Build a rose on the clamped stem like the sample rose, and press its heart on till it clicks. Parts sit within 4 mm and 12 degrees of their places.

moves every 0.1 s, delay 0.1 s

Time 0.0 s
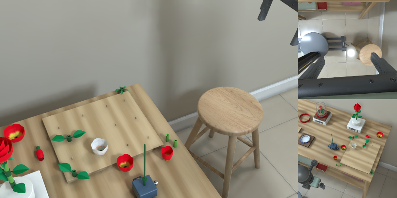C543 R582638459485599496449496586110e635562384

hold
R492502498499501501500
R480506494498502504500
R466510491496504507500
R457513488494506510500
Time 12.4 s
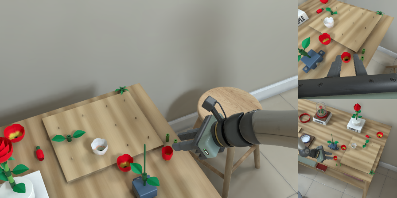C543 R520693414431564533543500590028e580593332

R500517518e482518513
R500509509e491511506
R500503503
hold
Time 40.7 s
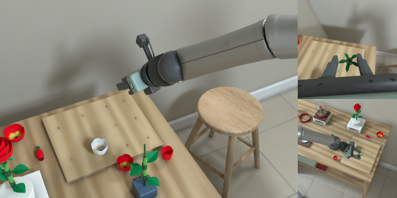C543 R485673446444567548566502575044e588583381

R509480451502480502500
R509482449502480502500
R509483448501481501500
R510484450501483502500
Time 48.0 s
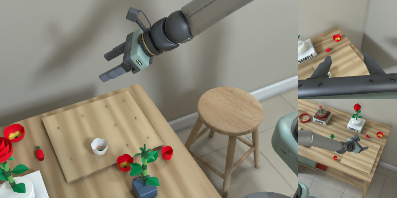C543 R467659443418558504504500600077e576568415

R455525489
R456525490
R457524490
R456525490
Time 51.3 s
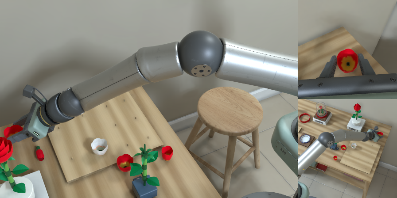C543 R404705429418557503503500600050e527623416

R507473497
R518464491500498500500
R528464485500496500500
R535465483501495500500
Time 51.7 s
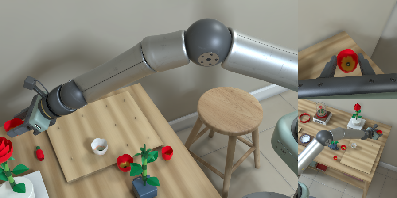C543 R408696427418557502502500600050e531613415

R538468481500493499500
R540470480500492499500
R542472481500492500500
R544475478500491500500
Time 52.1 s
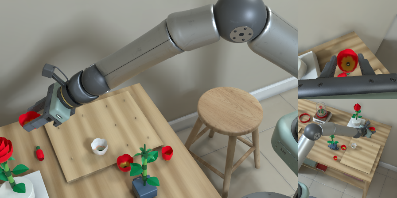C543 R426679418418557493491500600050e548590408

R544476479500490499500e535465506
R544477479500490499500e536468509
R545479479500490500500e537471507
R546480478500490500500
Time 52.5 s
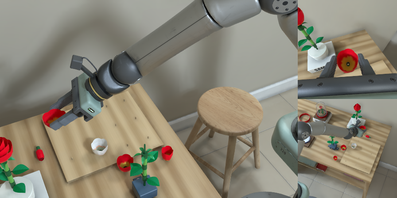C543 R446668409420557481477500597050e564576410

R546481478500490500500
R547482477500491499500
R547483477500491499500
R547485478500491500500
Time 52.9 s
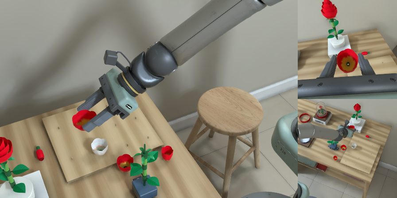C543 R464661400423557471465500594050e578568412

R548486477500492500500
R548488477500494499500
R545491479500496499500
R534499483500497500500
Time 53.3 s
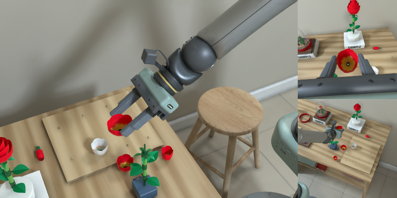C543 R486654391427557463455500589050e597561416

R523505489
R511505495
R503502498
hold
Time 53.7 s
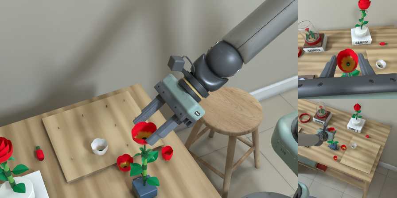C543 R497655386428557461453500588050e605559418

hold
hold
R500502500
R500504500
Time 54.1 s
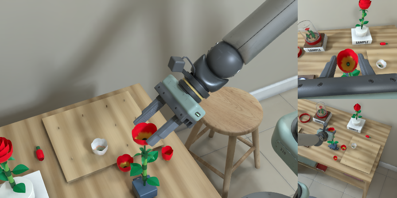C543 R497655386428557461453500588050e604559418

R500505500
R500506500
R500506500
R500505500
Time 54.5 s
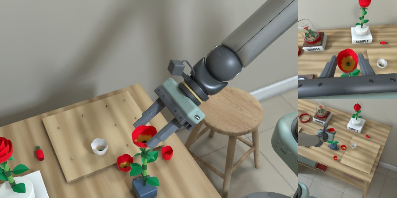C543 R497658386428557461453500588050e602560417

R500505500
R500506500
R500506500
R500505500
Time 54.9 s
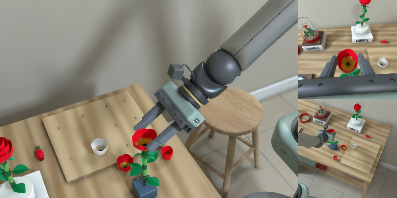C543 R497660386428557461453500588050e600560416

R500505500
R500506500
R500506500
R500506500
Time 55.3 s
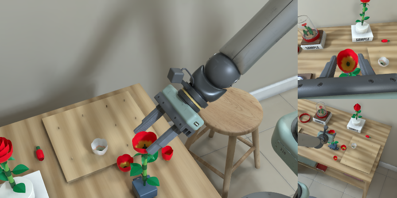C543 R497663386428557461453500588050e598561415

R500505500
R500505500500500500518
R500504501
hold
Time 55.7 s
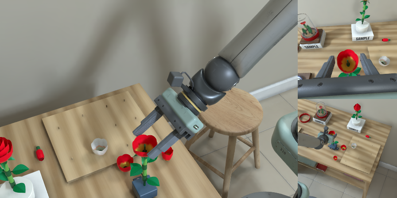C543 R497665386428557461453500588068e596561415

hold
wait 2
R509494507
R518490517
R519495532500499499500
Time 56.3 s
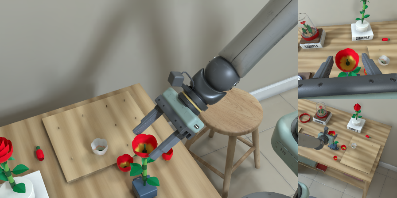C543 R500663388428557461453500588068e601560417

R512506541501497498492
R500520540502494497500
R488531532503492496500
R478540519503491495500
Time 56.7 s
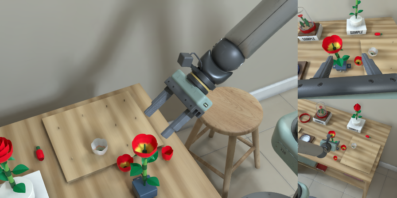C543 R503666403431559459448500586068e599560420

R473542507503492496500
R472543498503494497500
R474541493502495498500
R481534492
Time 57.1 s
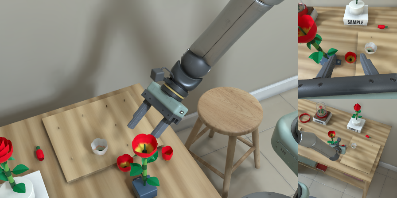C543 R492685408441566453438500579060e572570417

R488525494
R495513496
hold
R500499500
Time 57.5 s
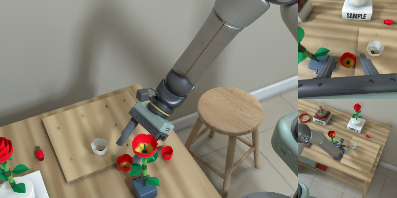C543 R486696405442566453436500577060e560578414

hold
R500501500
R498506498
R496512496
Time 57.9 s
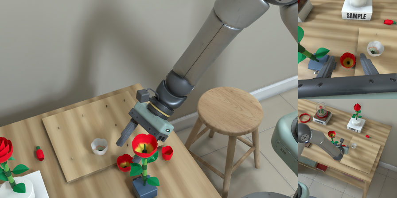C543 R486697404442566453437500577060e559579414

R495514496
R496512497
R497508498
R498505499
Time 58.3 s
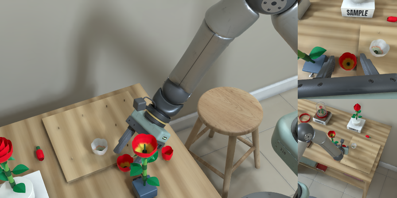C543 R484702403442566453437500577060e555582413

hold
hold
R500500500500500500476
hold
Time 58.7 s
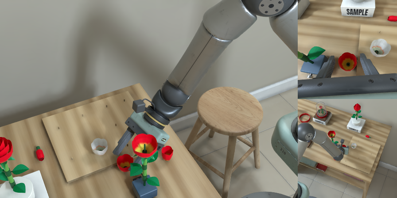C543 R484703403442566453437500577056e554583412

hold
hold
hold
hold
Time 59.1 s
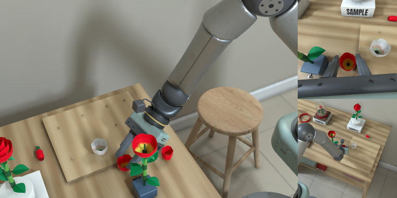C543 R484703403442566453437500577038e554583412

hold
R500486501
R501469501500501500500
R502456503500504500500
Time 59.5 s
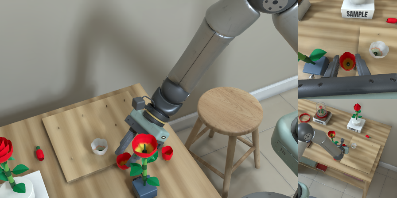C543 R484699403442566453437500578037e556582413

R502450505500506500500
R503446506500507500500
R504446505500507500500
R506447501500507500500
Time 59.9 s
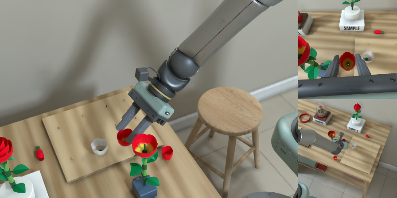C543 R485673405437566459445500584037e580566416

R509447497500506500500
R512450488500505500500
R514457478500504500500
R517473466
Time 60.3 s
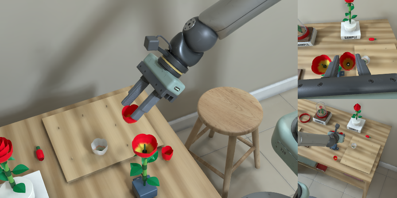C543 R491651400434566465452499588037e603559420

R518490458
R512506466
R507515480
R503511491
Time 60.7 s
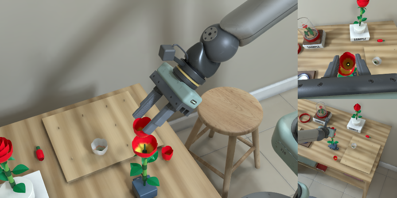C543 R496651387434566465453499588037e608559420

R501504497
hold
hold
hold
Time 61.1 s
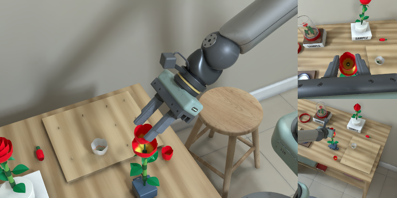C543 R497653386434566465453500588037e606559419

R500502500
R501504500
R501505500
R500505500
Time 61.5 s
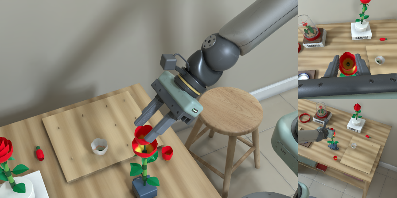C543 R497654386434566465453500588037e606559419

R499505501
R500505501
R500506500
R500506500
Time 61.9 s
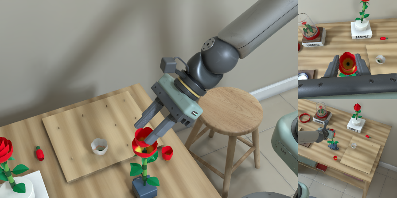C543 R497656386434566465453500588037e604559418

R500506500
R500505500
R500506500
R500506500
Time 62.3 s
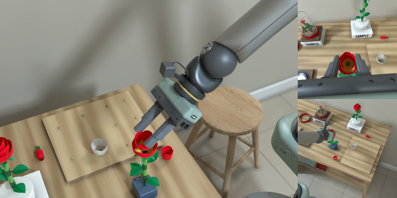C543 R497659386434566465453500588037e603560417

R500506500
R500504500500500500517
hold
R500500500
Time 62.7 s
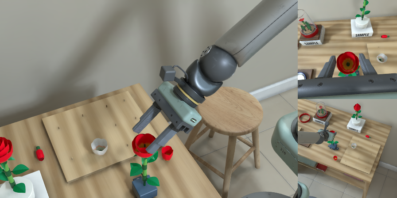C543 R497661386434566465453500588054e601560416

hold
hold
hold
R508494506
R517490514500499500500
